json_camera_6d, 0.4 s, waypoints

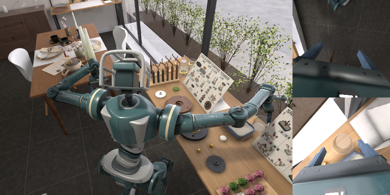R 748 105 1211, 32 72 61, -9 67 -74, 102. L -323 -58 1373, 7 75 66, -97 22 -15, 110. Base. Camera 1053, -7 -75 -66
{"right": {"position": [0.748, 0.105, 1.211], "rotation": [0.943, -0.179, -0.281, -0.094, 0.667, -0.739], "gripper": 0.102}, "left": {"position": [-0.323, -0.058, 1.373], "rotation": [0.251, 0.629, -0.736, -0.966, 0.216, -0.145], "gripper": 0.110}, "base": [0.000, 0.000, 0.000]}

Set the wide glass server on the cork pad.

{"right": {"position": [0.751, 0.162, 1.257], "rotation": [0.942, -0.174, -0.288, -0.102, 0.668, -0.737], "gripper": 0.102}, "left": {"position": [-0.323, -0.058, 1.373], "rotation": [0.251, 0.629, -0.736, -0.966, 0.216, -0.145], "gripper": 0.110}, "base": [0.000, 0.000, 0.000]}
